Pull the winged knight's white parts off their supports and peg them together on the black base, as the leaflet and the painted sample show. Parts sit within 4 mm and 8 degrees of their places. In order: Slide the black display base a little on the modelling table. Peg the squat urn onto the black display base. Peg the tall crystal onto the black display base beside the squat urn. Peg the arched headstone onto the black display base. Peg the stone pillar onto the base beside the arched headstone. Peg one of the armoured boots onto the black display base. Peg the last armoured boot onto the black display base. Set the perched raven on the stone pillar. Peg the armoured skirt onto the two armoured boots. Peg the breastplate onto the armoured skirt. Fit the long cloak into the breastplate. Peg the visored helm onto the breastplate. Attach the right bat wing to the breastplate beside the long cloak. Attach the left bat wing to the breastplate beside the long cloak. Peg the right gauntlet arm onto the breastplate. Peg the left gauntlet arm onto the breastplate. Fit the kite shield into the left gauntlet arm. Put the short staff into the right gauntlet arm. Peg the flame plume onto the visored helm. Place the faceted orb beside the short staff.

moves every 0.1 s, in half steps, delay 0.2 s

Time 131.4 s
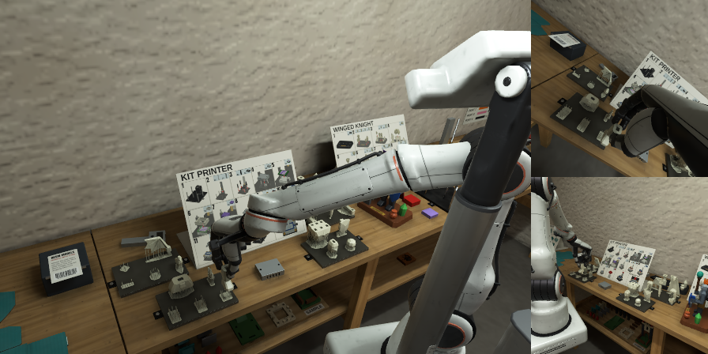C530 R494673436498600500448499586018t521547676i533587678m509586678r485561580l469559572e606564385

R596490558
R587490570499498498500
R576488582
R569486591
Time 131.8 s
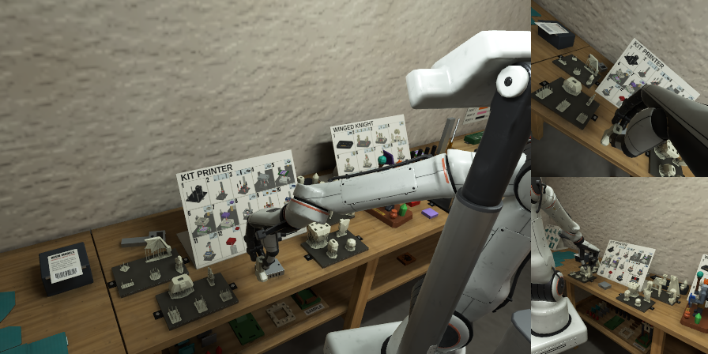C530 R515671448498600500447499585018t521547676i533586677m509585678r485561579l469559572e620566375

R558486596502500499500
R551488601504498499500
R548488604503498497500
R547488602501498497500
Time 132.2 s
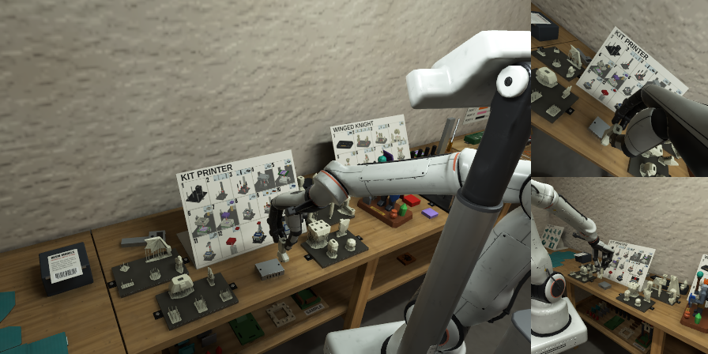C530 R526669465498600500446499584018t521547676i533586677m509585678r485561579l469559572e615566372

R546488603
R546488603504498499500
R546488605
R546488605502498499500
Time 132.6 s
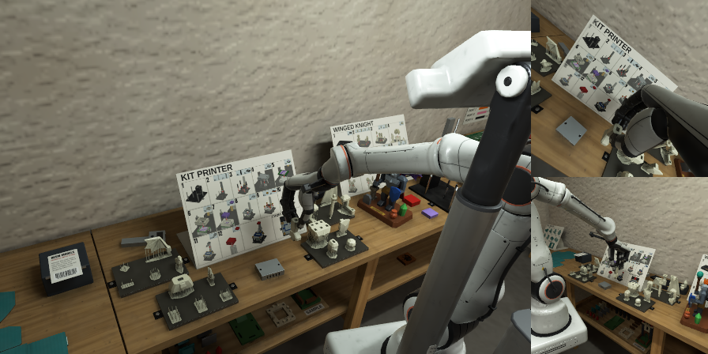C530 R536667488499600500445499583018t521547676i533586677m509585678r485561579l469559572e605564380

R542488606
R536490606
R532490605502498499500
R528490607
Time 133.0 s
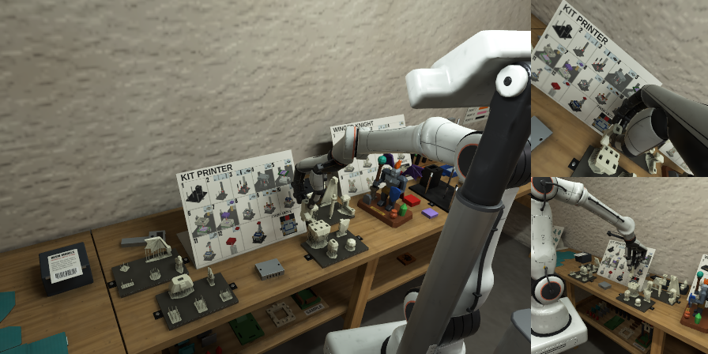C530 R547664513500600500443500582018t521547676i533586677m509585678r485561579l469559572e599565396

R524490608
R520492609503498501500
R516494609
R511494613
